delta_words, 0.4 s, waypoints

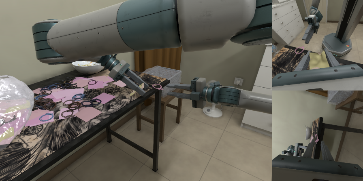R 158 380 741, -77 17 61, 14 98 -11, 31. L 27 355 704, 76 61 -19, -24 0 -97, 60. Camera 1136, -1 46 89, 100 2 0

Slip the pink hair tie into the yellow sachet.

R left 36 down 1 away 34 L right 0 tipaway 0
